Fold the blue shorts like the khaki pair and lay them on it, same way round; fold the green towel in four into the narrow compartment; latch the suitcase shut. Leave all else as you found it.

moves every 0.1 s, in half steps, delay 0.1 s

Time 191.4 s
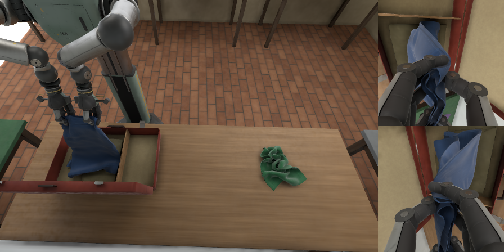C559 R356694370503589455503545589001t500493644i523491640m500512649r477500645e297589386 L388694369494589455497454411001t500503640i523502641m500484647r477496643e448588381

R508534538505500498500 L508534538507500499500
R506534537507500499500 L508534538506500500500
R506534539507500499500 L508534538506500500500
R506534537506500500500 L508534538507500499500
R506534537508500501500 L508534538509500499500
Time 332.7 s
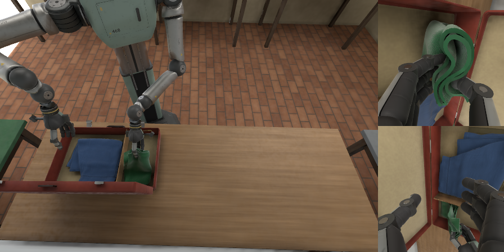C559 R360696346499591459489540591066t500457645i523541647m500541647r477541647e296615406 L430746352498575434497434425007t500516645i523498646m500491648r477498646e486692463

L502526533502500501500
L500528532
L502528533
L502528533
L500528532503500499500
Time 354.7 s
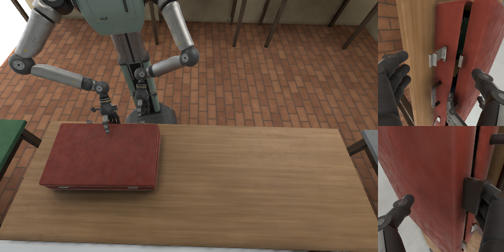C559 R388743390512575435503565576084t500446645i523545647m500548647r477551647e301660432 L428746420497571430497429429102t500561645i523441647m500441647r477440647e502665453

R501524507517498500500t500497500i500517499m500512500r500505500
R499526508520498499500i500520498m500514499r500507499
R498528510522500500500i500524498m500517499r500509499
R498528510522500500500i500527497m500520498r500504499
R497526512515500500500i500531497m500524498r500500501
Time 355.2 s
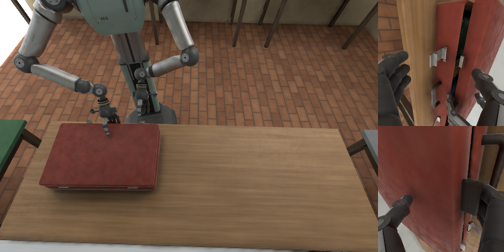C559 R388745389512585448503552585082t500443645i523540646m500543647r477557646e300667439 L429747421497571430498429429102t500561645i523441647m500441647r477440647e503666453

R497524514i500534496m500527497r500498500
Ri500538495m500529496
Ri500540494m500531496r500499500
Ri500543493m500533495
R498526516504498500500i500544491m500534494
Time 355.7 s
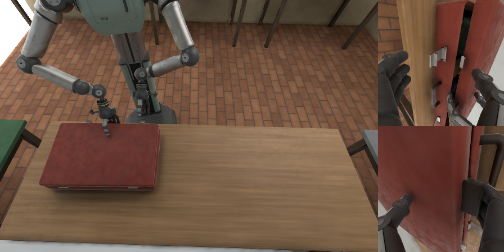C559 R388745389512586450504550586085t500443645i523542646m500546646r477555646e300667439 L429747421497571430498429429102t500561645i523441647m500441647r477440647e503665453

Ri500545491m500535494
Ri500546490m500535493
Ri500546489m500536492
Ri500546488m500536492
Ri500549487m500504499
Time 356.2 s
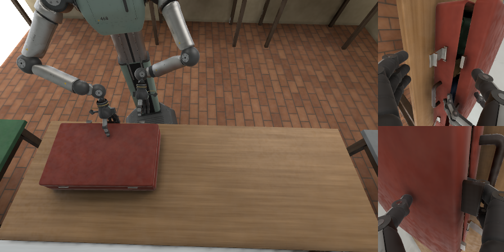C559 R388745389512586451503549587118t500443645i523542646m500578641r477555647e301668439 L429747421497571429498429429102t500561645i523441647m500441647r477440647e503666453

R497520514500500500500i500551486m500481505
R495508511496500500500i500553486m500476506
R496500509492498499500i500553485m500483503
R498494510492498499500i500551484m500491501
R499492513492500499500i500548484
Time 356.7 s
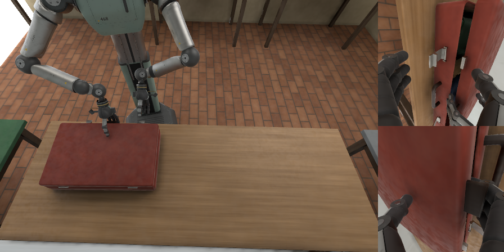C559 R387744389511584447502553585097t500443645i523575642m500558646r477555647e299666439 L429747420497571430498430429102t500561645i523441647m500441647r477440647e502665453

R503482503490500498500i500501500
R502480501492500499500i500473510m500496501
Ri500469511
Ri500476506m500495501
Rm500494501
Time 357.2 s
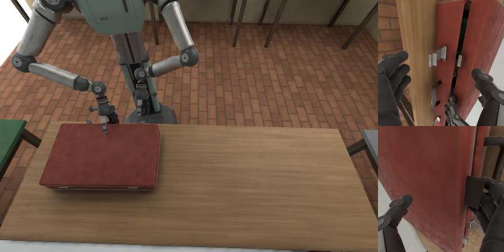C559 R387741390512581443503557582098t500443645i523561646m500559646r477555647e297663438 L428746420497571430497430429102t500561645i523441647m500441647r477440647e503665453

Ri500494501m500493501
Rm500492501
Ri500497501
R503502499i500496501m500492501
R503506499
R503510499
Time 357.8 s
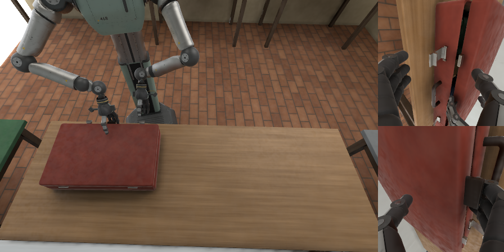C559 R387742390512581443503557582095t500443645i523556647m500556646r477555647e298664438 L428746420497571430497429429102t500561645i523441647m500441647r477440647e503665453

R503512499
R502512501m500492502
R502512501502500501500i500496501
R503512499504500500500m500493501
R503510499507500499500i500497500m500493501
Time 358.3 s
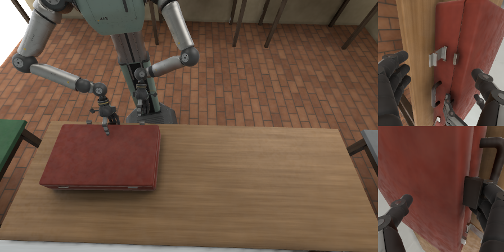C559 R388745390511582444503556583094t500443645i523555647m500555647r477555647e298664438 L428746420497571430498430429102t500561645i523441647m500441647r477440647e503665453

R502510501509500499500
R502510501511500500500
R501510503511500500500m500497500
Ri500502500m500499500
hold
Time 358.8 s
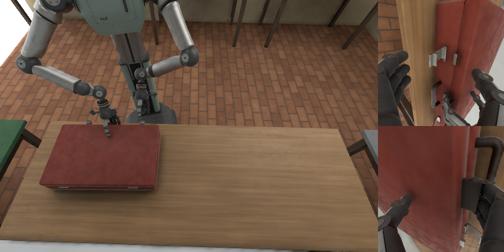C559 R388748390512586451503549587089t500443645i523552647m500550647r477555647e300667439 L428747420497571430498430429102t500561645i523441647m500441647r477440647e503665453

Rm500501500
Ri500502500m500502500
Rm500504500
Rm500504499
R498500504
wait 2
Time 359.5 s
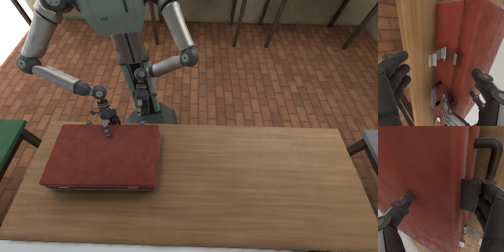C559 R387748390512586451503549587094t500443645i523555647m500555646r477555647e300667440 L428746420497571430497430429102t500561645i523441647m500441647r477440647e503665453

hold
R501500503 L505512498491500501500t500496500i500503500m500503500r500502500e476506490
R501502503 L509526493480500501500t500495500i500505500m500505500r500504500e451518487
R501504503 L505530487476500501500t500494500i500505500m500505500e444532499
R499504502 L501528487476500501500t500497500i500505500m500505500r500504500e459542520
R501504503 L500526485478500502500t500498500i500505500m500505500r500504500e475546535
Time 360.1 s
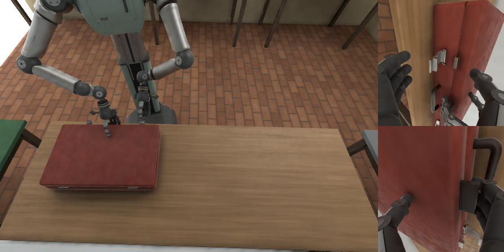C559 R388749390512586451503549587094t500443645i523555647m500555646r477555647e300667440 L430751418497563422498422437094t500557645i523445646m500445646r477443647e494669452

R501504503 L500520485480500501500t500497500i500505500m500505500r500504500e487542538
R501504503t500501500 L501514481482500501500t500498500i500505500m500505500r500504500e492532531
R500506500 L501512481485500500500t500496500i500505500m500505500r500504500e492524525
R500506500t500502500 L500508483491500501500t500493500i500505500m500505500r500504500e497514518
R499506502503500499500t500503500 L499502487494500500500t500495500i500505500m500505500r500504500e502508512
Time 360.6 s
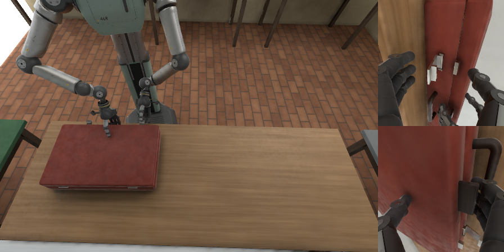C559 R388749390512586450503550587095t500442645i523555647m500555646r477555647e300667439 L429756412496547412498412453083t500553645i523452646m500452646r477449647e489680461

L501494492496500500500t500493500i500505500m500505500r500505500e504508510
Rt500504501 L502488501496500500500t500497500i500505500m500505500r500506500e506508511
L502482505496500500500t500494500i500505500m500505500e507506514
L500478504496500500500t500497500i500505500m500505500r500505500e509506515
Rt500505501 L499478502496500500500t500497500r500505500e513510521
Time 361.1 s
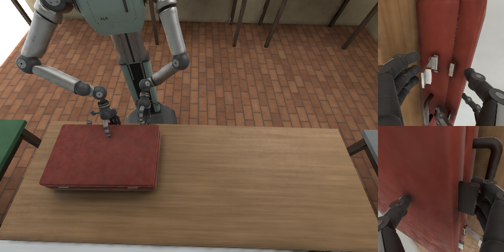C559 R388749391513586450503550587096t500442644i523555647m500555646r477555647e300667440 L429754411496543410499410457069t500546645i523459646m500459646r477456647e491682465

L501476498494500500500t500497500m500501500r500505500e515512526
L500474494494500500500t500496500r500504500e515508521
Rt500506501 L502476490496500500500t500495500e512504513
L500478489495500502500t500497500i500502500m500502500e510502508
Rt500506502 L500480489495500502500t500489498i500507499m500507499r500506499e506502507
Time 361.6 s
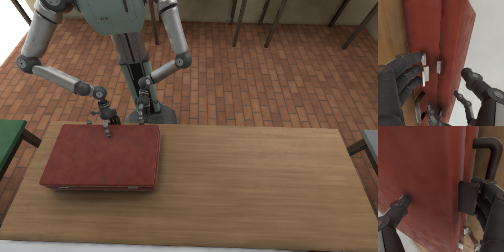C559 R388749391513586450503550587095t500442644i523555647m500555646r477555647e300667440 L429748410497540408498408460065t500542645i523462646m500459646r477460647e494683469

Rt500506502 L501482487496500500500t500486498i500508499m500509499r500508499e507500505
Rt500506502 L501486487t500499500i500498500m500501500r500501500e507498503
Rt500506501 Lt500505501e506498502
L499496497m500497501r500496501
Rt500507501
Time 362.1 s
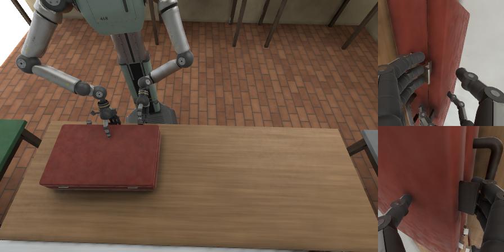C559 R388749390513586450503550587095t500442645i523555647m500555646r477555647e300667440 L429744406496538407499407462054t500535644i523464646m500463646r477464646e496683470

Lt500502500r500499500
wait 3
L500498500
hold
Rt500507500
Lm500501500
hold
R500508504 L501498498
R500512504t500507501 L500494494e507500505
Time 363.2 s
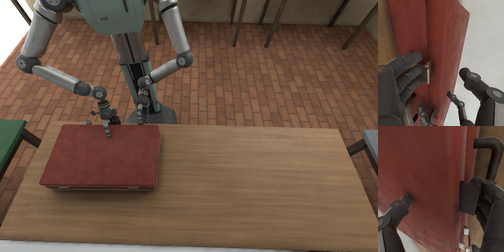C559 R388749390512586450503550587094t500443645i523555647m500555646r477555647e300667440 L429744406496538407499407462060t500540645i523462646m500461647r477462647e496683470

L500492489e508502507
R498510504504500502500 L501494492e508502507
L501496492e507502509
L501496492m500502500e506504511
L501496492e504504510
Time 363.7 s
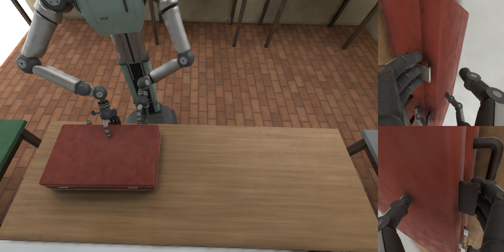C559 R388749390512586450504550586095t500442644i523555647m500555646r477555647e300667439 L429743404496538408499408462061t500540645i523462646m500461646r477462647e498684473

Rt500509502 L502496490e503504508
R499510502 L501498487r500501500e503504510
L501498487m500504500e503504510
L501498487m500504500e500504506
Rt500510501 Lm500505500r500502500e499502502
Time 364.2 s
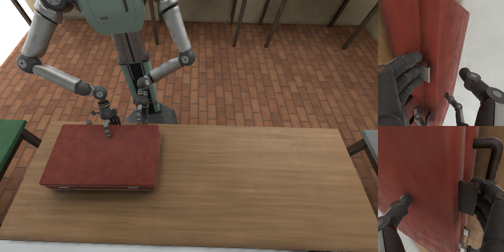C559 R388749390512586450504550586095t500442645i523555647m500555646r477555647e300667439 L429743404496539408499408461062t500540645i523462646m500460646r477461647e499685476

hold
hold
R499516502 L502498486m500506501
R498518504 L500496483r500502500
R498518504 L501496481
Rt500511502 L500498478m500507501r500503500
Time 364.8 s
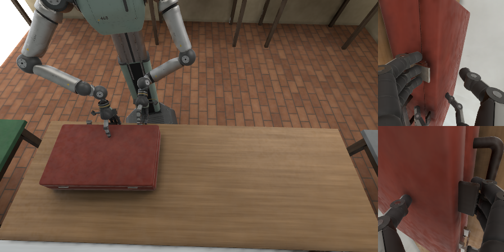C559 R388750391512585449504551586095t500442645i523555647m500555646r477555647e300667439 L429742403496539408499408461062t500540645i523462646m500460646r477461646e499685476

L501498477
Rt500512502 L501498477m500508501r500503500
Rt500513502
Rt500514502
Rt500515502 L500496485m500508501
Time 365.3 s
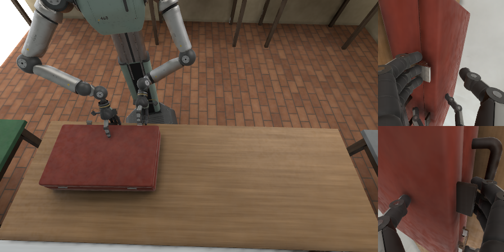C559 R388750390512585449504551586097t500440645i523555647m500555646r477555647e300667439 L429743402496540408499408460061t500540645i523462646m500461646r477462646e499685475

Rt500516502
hold
Rt500517502 L500498496
L500498504496500500500e498508516
Rt500517502 L502496512500500500500m500509500r500501500e504508523
Rt500518501 L500492515504500500500r500499500e510504519
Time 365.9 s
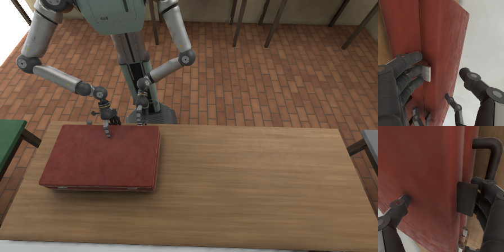C559 R388750390512585449504551586096t500441645i523555647m500555646r477555647e300667439 L429742403496539408499408461058t500540645i523462646m500464647r477464646e499686478

L500484511511500500500m500499499
Rt500518501 L501480507515500500500m500495499
L501484503m500494499r500499500
Rt500518501
L500498500500500500500m500497500
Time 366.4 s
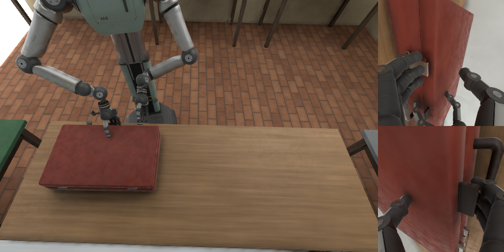C559 R388750390512585449504551586095t500442645i523555647m500555646r477555647e300667439 L429739404496547412499412453057t500540645i523462646m500465646r477463646e502684478

hold
R499514508 L500496500
R500502515506498500500t500518501 L501486498506502500500
R504486523502498501500t500510501i500499500m500498500r500498500 L499472493512504498500
R502480533496498500500t500504500r500499500 L490466487516508498500
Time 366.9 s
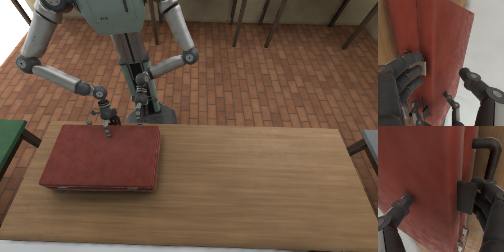C559 R388749391512585449503551586090t500447645i523555647m500555646r477555647e300667439 L429737404496550413498413450060t500540645i523462646m500462646r477463646e504684478

R496478542491500501500t500502500i500498500m500496500r500497500 L483462482518512499500
R487482542488502502500t500501500i500497500m500496501r500496501 L480468481515512500500
R481492542488502504500t500503500i500496500m500496500r500496500 L476474479513510499500
R476498538488502502500t500497499i500498500r500498500 L473480481513510499500
R470500531488502502500t500499500i500496500m500498500r500497500 L469486481512510498500
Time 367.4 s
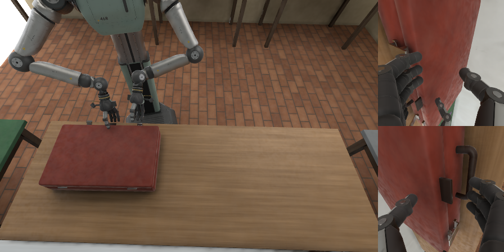C559 R385745401510580441503559581081t500452646i523552647m500550647r477551647e297661437 L424729398489561422491421439060t500540645i523462646m500462646r477462646e509677473

R466502530488502504500t500504500i500496500m500496500r500497500e536478448 L466492482510510497500
R462504530488502504500t500517499i500490500m500490500r500491500e553494450 L464494483509512499500
R461504527488502504500t500500499i500499500m500497500r500498500e556510462 L466494484509510499500
R464504524488502502500t500497500i500499500e540530492 L466496488510510497500
R464506524489502500500t500494500m500503500r500501500e494554552 L464498488510510497500
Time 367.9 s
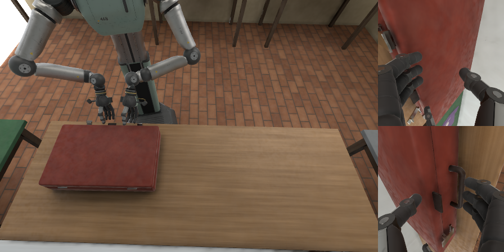C559 R374745408508573433502568574071t500455645i523546647m500544647r477546647e308659425 L413727392483569430483428433060t500540645i523462646m500462646r477462646e504682474

R462508524488504502500i500499500e451564599 L464502488507508499500
R456506523488504504500t500499500i500500499m500499500e442554610 L461500489507508499500
R452506523486504503500t500503500i500497500m500498500r500497500e447540608 L456502486510510497500
R447510524483504504500t500505500i500498500m500497500r500498500e454530609 L447506481512510496500
R439512527483504506500t500500499i500499500m500499500r500500499e459520606 L440508478512510496500
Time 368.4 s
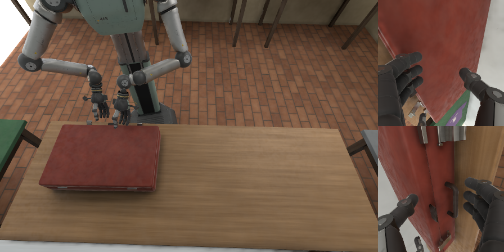C559 R362748413504566425503575566072t500454645i523544647m500544647r477545647e294671452 L401728387479576438476434428060t500540645i523462646m500462646r477462646e489688473

R433516527483506506500t500502500i500497500m500497500r500497500e469512593 L431510478512510496500
R429522527481506505500t500504500e475508583 L423516477512512496500
R434522525483506506500t500515499i500492500m500492500r500492500e484504567 L426518481510514496500
R444522520485504505500t500502500i500498500m500498500r500498500e492504551 L433518484509514495500
R465518512488504502500t500502500i500497500m500497500r500497500e499506534 L453518487508510497500
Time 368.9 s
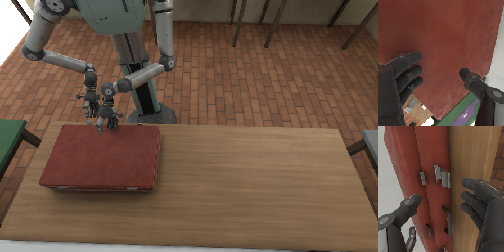C559 R343753419498553415502585553058t500463645i523539647m500538647r477539647e288673473 L382733381476582449465443425060t500540645i523462646m500462646r477462646e467687466

R483514506493502501500e502506522 L469520492505508498500
R493508501496500500500t500499500 L486514497
R499502502r500499500 L497504501
hold
hold
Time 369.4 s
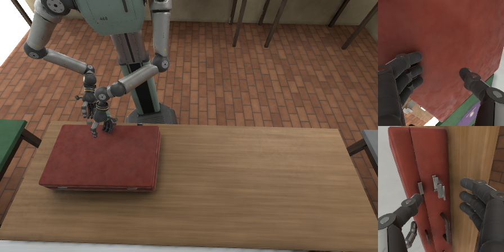C559 R341755419497550413502587550060t500461645i523539647m500538647r477539647e288674476 L377736380475584452462446425060t500540645i523462646m500462646r477462646e462686464

L501498503
hold
R500500496
R496506483497500501500e500502506 L501500503
R494510472496500500500e501504513 L501504503
R497508471496500500500e503504514 L501504503
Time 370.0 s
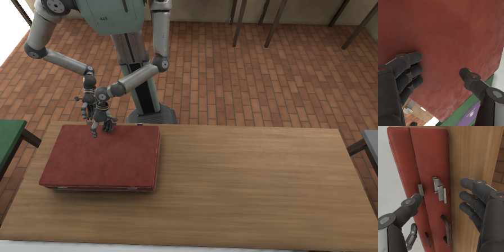C559 R340756417497549413502587549060t500460645i523539647m500538647r477539647e288674476 L377737380475584452462446425060t500540645i523462646m500462646r477462646e462686464

R499504470496500500500e504504512 L502506501
R499500471496500500500e502504512 L502508501
R499492476496500500500e499502513 L504510502i500499501
R501486487496500500500e497500512 L502512501r500498501
R502480494496500500500e497498514 L502514501m500498501
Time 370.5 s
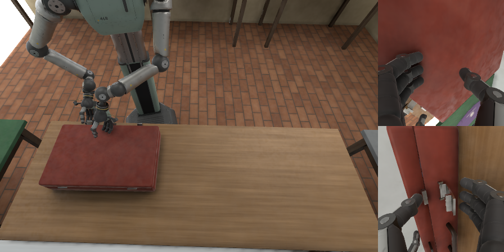C559 R340756409497544411501590544060t500460645i523539647m500538647r477539647e289675480 L377737380475584452462446425058t500540645i523464646m500464646r477464646e462686463

R501474498496500500500e494494519 L502516501m500497501r500497501
R500472500496500500500e493494523 L502518501i500496501r500496501
R501470498496500500500e492494520 L503520499m500496501r500495501
R500470494496500500500r500499500e493494512 L501522498i500495502m500495502r500494501
R500472489494500500500e495494507 Li500494502m500494502
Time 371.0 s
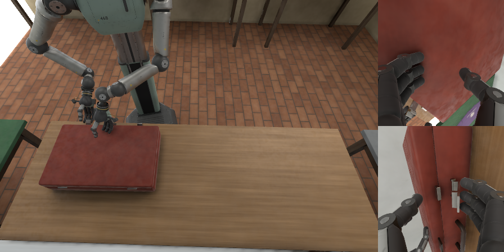C559 R340748408496541409501591541060t500460645i523539647m500538647r477539647e287673485 L377737380475584452461446425057t500540645i523465646m500465646r477465646e461686463

R501476487494500500500e497496507 Li500493502m500493502r500493502
R500480485496500500500e497498507 Lr500492502
R499484487496500500500e498498506 Li500492502m500492502
R500484485r500498500e496496500 Lr500491501
R500486483 Li500492501m500492501
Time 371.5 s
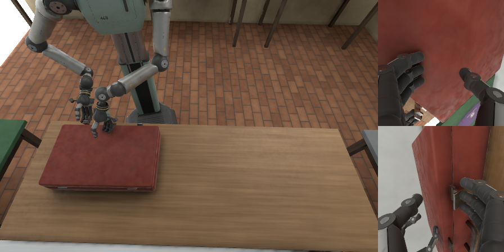C559 R339743405496537407501593537060t500460645i523539647m500538647r477539647e286672487 L377737380476584452461446425058t500540645i523464647m500464646r477464647e461685463

R500488483 L502524501i500491501m500492501r500491501
R500490485 Lm500491501
R499494487 Li500491501r500490501
R499494487 Li500490501m500491501
R500494485r500496500 Lm500490501
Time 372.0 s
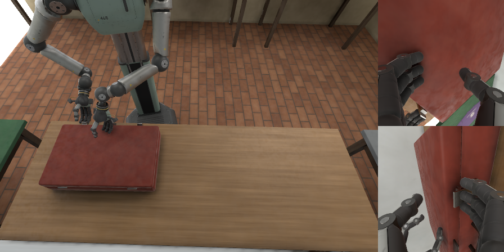C559 R339741403497538408501592538062t500460645i523539647m500540647r477541647e285671485 L377737380475584452461446425058t500540645i523464647m500464646r477464647e461685463

R499494482 L502524501499500502500r500489501
R499496480m500497500r500494500
R498496478m500496500r500493500 Li500489501m500490501r500489501
R499496476m500495500r500492500
R499496476m500494500r500491500 Lm500489501r500488501
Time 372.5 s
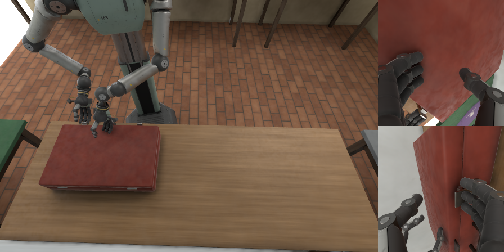C559 R339741402497540408501592540063t500460645i523539647m500542646r477542646e284670484 L377737380475584452462446425059t500540645i523463646m500463646r477463647e461685463

R499496476m500493501r500490500
Rm500492501r500489500 Li500488501
Lm500489501
Rm500491501r500488500 Lr500488500
R497496475r500487500 Lm500489501r500487500
R498496473m500490500 Li500488501m500488501
R499494471m500490500r500486499
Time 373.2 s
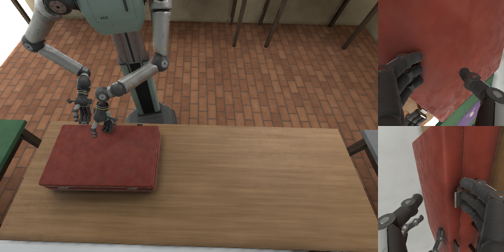C559 R339741402497540409501591540063t500460645i523539647m500541647r477541647e284670484 L377737380475584452462446425059t500540645i523463647m500463647r477463646e461685463

R499492471m500490500
R499492471r500486499 Li500487501
R501492472m500489500r500485499
R501492472 Lm500487501r500487501
Rm500489500r500484499 Lr500486501
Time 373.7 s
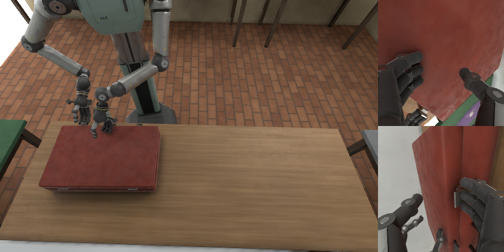C559 R339741400497541409500591541062t500460645i523539647m500540647r477541647e284670483 L377737379475584451462445426059t500540645i523463647m500463647r477463646e461685463

Rm500488500 Li500486501
Rm500488499r500483498 Lm500486501
hold
Rm500487499r500483498 Li500485500
Rr500482498 L504530510m500486501r500486501
L504532510
R500490474 L504534512m500485501r500485501
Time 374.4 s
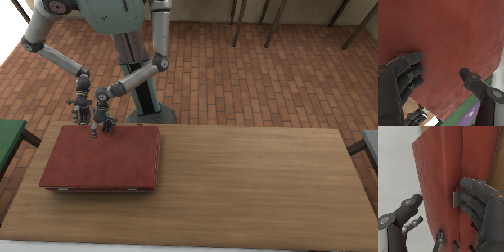C559 R339741400497541409500591541061t500460645i523539647m500539647r477540646e284670483 L377737379475583451462445426059t500540645i523463647m500463647r477463646e462685463

R501488472 L503536514
R501486470m500487499r500482498 L505534515i500484500m500484500
R499486470 L504534517m500483500
R500486468r500481498 L504534517i500483501m500482500r500482501
Li500482501m500481500r500481500
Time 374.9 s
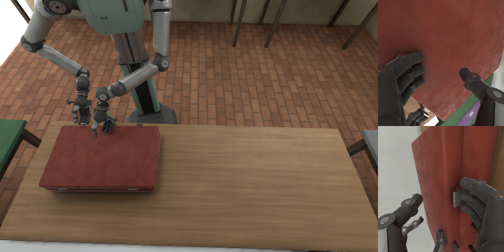C559 R339741400497542409500591542061t500460645i523539647m500539647r477540646e283670483 L377737380475583451462445426057t500540645i523464646m500465646r477465647e462686463

R500486468m500486499 L503532514i500481501m500480500r500480500
Rr500480498
Li500480501m500480500r500479500
Rm500485498r500479498 Lm500480500
R499488470 L504534510m500479500r500479500
R500490478 L506532507i500480500r500479500
R501494487m500484498r500478498 L505530504i500480500m500479500r500479500
R502496496 L506526502i500480500r500479500
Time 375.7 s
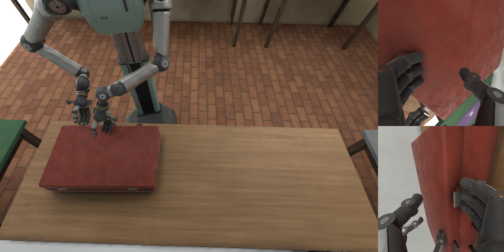C559 R339741400498541409500591541058t500460645i523539647m500536646r477538647e284670483 L377737380475583451462445426060t500540645i523462646m500462646r477463646e462685463

R501496503492504499500m500489499r500481497 L506520502
R501494509498502499500m500495500r500485497 L507514503
R502492516504502500500m500501501r500490498 L510508506m500484500
R504488523509502499500m500510501r500497499 L511498511i500487500m500487500r500486499
R504486523509502499500m500512501r500512502 L510492513i500491500m500490500r500490499
